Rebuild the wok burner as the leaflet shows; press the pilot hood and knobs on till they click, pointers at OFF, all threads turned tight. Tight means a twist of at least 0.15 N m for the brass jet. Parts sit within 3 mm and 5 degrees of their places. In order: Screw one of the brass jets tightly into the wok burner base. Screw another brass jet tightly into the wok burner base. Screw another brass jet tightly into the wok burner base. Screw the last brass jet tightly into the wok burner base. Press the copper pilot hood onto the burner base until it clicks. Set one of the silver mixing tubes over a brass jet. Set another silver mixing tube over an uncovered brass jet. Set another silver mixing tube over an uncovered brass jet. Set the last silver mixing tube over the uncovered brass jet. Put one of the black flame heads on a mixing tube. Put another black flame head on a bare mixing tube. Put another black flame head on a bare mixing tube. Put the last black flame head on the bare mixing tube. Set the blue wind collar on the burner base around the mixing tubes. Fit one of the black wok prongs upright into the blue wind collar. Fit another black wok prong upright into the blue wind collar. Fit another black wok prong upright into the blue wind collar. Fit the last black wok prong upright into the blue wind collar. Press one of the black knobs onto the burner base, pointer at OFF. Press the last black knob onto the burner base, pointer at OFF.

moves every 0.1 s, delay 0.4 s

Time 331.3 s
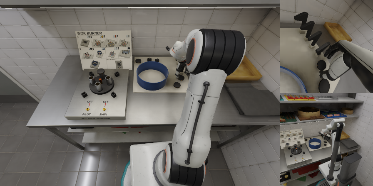C553 R582664415499600500589501546068t522522677i534611678m509611678r486557594l470555584e544545309

R499507500t500505500i500494500m500495500
R500511499t500505500i500494500m500495500
R500512499500500499500t499504500i500494500m500495500
R500511499t499504500i500494500m500495500
R499509500t500504500i500494500m500495500
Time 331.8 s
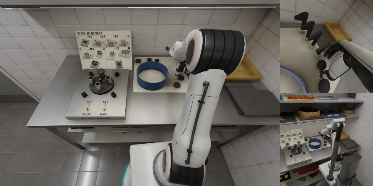C553 R582665415499600500589501546066t522523677i534610678m509610678r486557594l470555584e544545309

R500505499t500505500i500494500m500495500
Rt500505500i500497500m500495500
Rt500500499i500499500m500499500
Rt500506499i499495499m500498499r500500499
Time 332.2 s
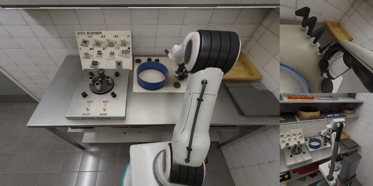C553 R582670415500600499589500546052t521529677i534601678m509603678r486557594l470555584e544547312

Rt501512498i499493498m500496498r500500496l501501497
Rt501516497i499491498m500493498l501501496
Rr500500496l501501496
Rt501516497i499491498m500493498r500500496l501501496
R500498499r500500496
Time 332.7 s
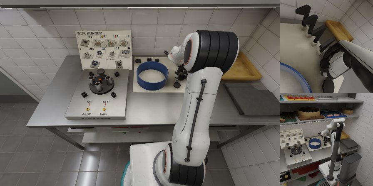C553 R582672415500600500589500546046t521531677i534597679m509599678r486557594l470555584e544547313

R500492499r500501496l500501497
R499484499r499501496l500501497
R496471499
R492460498r499501496l500501497
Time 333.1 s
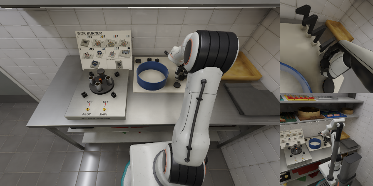C553 R582672415500600499589500546044t521532676i534597678m509598678r486557588l470557579e544547313

R481454496
R469454493
R456462490t502516497r500502498l500501499
R447474489
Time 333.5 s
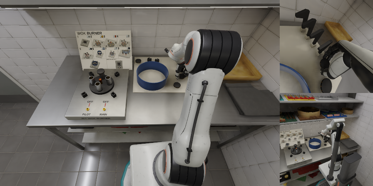C553 R581666415500600500589500546044t521532677i534597678m509598678r486557584l470558575e543545309

R441484488
R439490487m499493498r500502499
R439493486
R439492487
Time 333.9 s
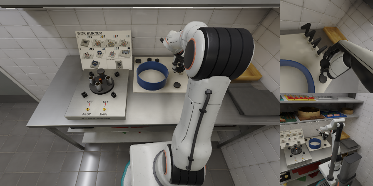C553 R569648413500600500589499546044t521533677i534597678m509598678r486559580l469559573e539539299

R439492487
R439493487
R439493486
R438493487
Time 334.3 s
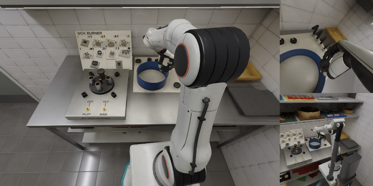C553 R543642408501600501589499545043t521533677i534597678m509598678r486561579l469560572e532537294

R438493487
R439493487
R440492487
R440492487
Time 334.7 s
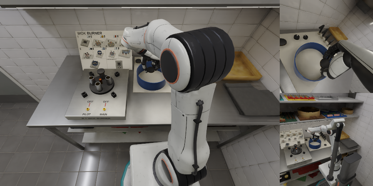C553 R517639402501600500589499545043t521533677i534597678m508598678r486561579l469560572e525538293

R440493487
R440493487
R439492487
R441494487
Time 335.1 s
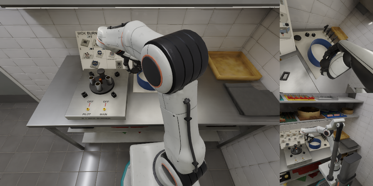C553 R490636397502600500589499545043t521533677i534597678m508598678r486561579l469560572e516540295

R455501490
R469508493
R486512497
R496512498
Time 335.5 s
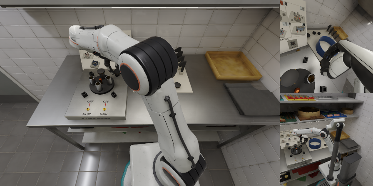C553 R464633392502600500589499545043t521533677i534597678m508598678r486561579l469560572e504546298

R501507499
hold
hold
hold
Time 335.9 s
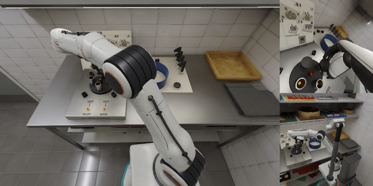C553 R449636389502600500589499546043t521533677i534597678m508598678r486561579l469560572e496552301

hold
hold
R502498499
R503498499
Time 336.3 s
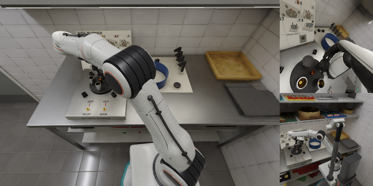C553 R449638389501600499589500546043t521533677i534597678m508598678r486561579l469560572e496552301

hold
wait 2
R501501499
R501504499
R501507499
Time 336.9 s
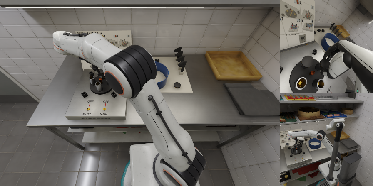C553 R449638389501600499589500546043t521533677i534597678m508598678r486561579l469560572e496551301

R501507500
R501505500
R501504499501500500500
hold
hold
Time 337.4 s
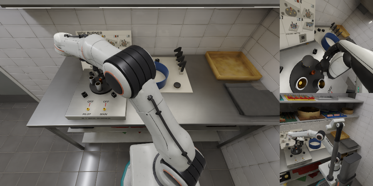C553 R449640389501600499589500546043t521533677i534597678m508598678r486561579l469560572e496552301

R502499499
hold
Rt501512498i498493499m500495499
R501498499t500504499i499498499m500498499
